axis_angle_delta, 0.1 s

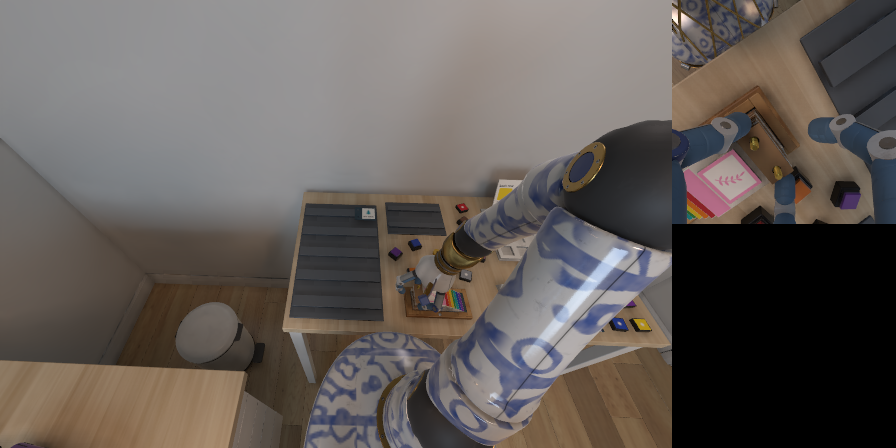R 339 -39 66, 1 26 -97, 89 44 13, 54, tips 0 -37 146, 25 15 145, -33 20 146. Base. Camera 16 153 743, 62 1 -78, 2 -100 0

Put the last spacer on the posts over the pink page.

gripper: 3.9; thumb: 0.0 0.5 -0.1; index: 0.0 0.0 0.0; middle: 0.3 -0.5 -0.1
base: 0.0 0.0 0.0
